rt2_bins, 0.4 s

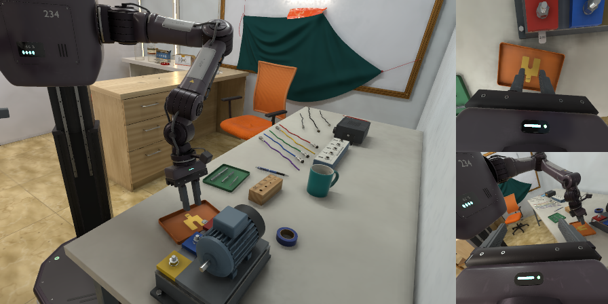R 359 -67 353, -44 90 -7, 88 41 -24, 110. L 464 355 70, 24 11 -96, 45 -89 1, 30. Camera 1091 215 541, -84 32 -43, 33 94 6

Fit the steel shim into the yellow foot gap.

0 129 128 128 128 128 128 0 163 136 138 111 163 152 186
